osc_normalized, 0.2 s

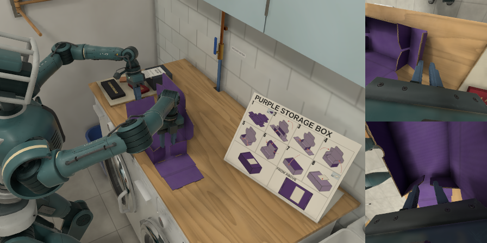R 527 -113 78, -7 1 -100, 100 0 -7, 37. L 534 200 100, -1 -29 -96, 1 96 -29, 16. Base. Camera 90 -1045 980, 38 70 -61, 88 -48 0

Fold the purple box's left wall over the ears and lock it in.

[0.000, 0.000, 0.000, 0.000, 0.000, 0.000, 0.33, 0.003, -0.127, 0.093, 0.026, 0.005, -0.003, 0.31, 0.000, 0.000, 0.000]
